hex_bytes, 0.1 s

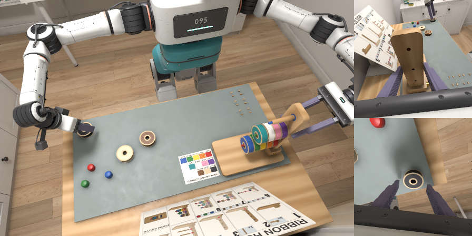R -387 739 371, 9 94 33, -96 0 27, 79. L 363 603 303, -79 57 -21, -25 0 97, 60. Base. Camera 799, -1 88 48, 100 1 0

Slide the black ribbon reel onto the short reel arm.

82880285C8008008006268008008008008008009C5800800800
